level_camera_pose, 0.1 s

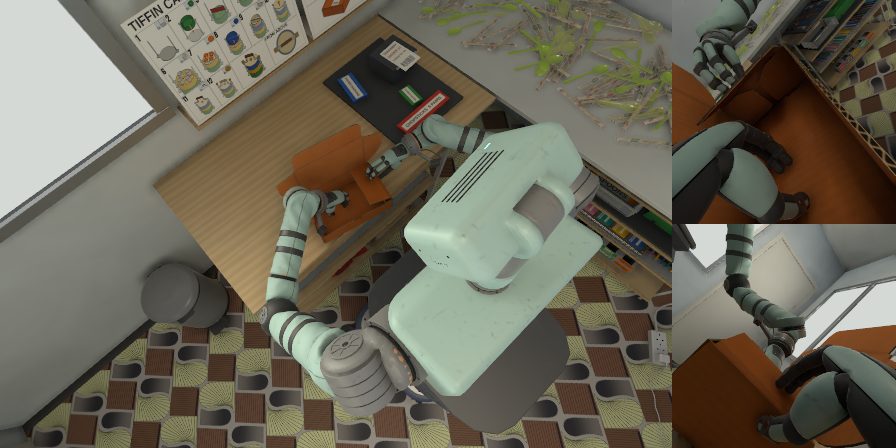R 37 931 496, -59 74 -32, -65 -67 -35, 35, tips 13 19 105, 18 64 105, 4 69 105. L -83 990 419, 0 100 0, -76 1 -66, 31, tips 12 -19 104, 17 -62 105, 4 -63 105. Base. Camera 1764, -8 93 35, 100 9 0
R509733374441574468435433465035t500500500i500500500m500500500 L479747355500600500424501434031t500500500i500500500m500500500 B500500500

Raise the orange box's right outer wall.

R508735373440573467436432466058t500488500i500518500m500505501 L479750354500600500424500435034t500502501i500500501m500499500
